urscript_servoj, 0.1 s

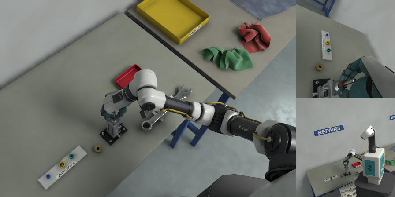R joints 14 34 107 43 -81 -8, 492 -347 154, 0 0 -100, 94 33 0, 11, tips 15 34 124, 24 61 125, 6 60 125, -10 42 57, -22 41 52. Torso joints 423. Base. Camera 408 134 1157, -3 -50 -86, -99 -13 11
servoj([0.2441, 0.5911, 1.8706, 0.7472, -1.4139, -0.1330])
rq_move(225)
set_thumb([0.015, 0.034, 0.124])
set_index([0.024, 0.061, 0.125])
set_middle([0.006, 0.060, 0.125])
set_ring([-0.010, 0.042, 0.057])
set_little([-0.022, 0.041, 0.052])
set_torso([0.423])
set_base([0.000, 0.000, 0.0000])

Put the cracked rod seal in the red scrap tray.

servoj([0.2788, 0.6214, 1.9092, 0.7768, -1.4683, -0.0936])
rq_move(255)
set_thumb([0.016, 0.045, 0.121])
set_index([0.023, 0.056, 0.124])
set_middle([0.006, 0.055, 0.123])
set_ring([-0.011, 0.043, 0.056])
set_little([-0.021, 0.042, 0.051])
set_base([0.000, 0.000, -0.0001])
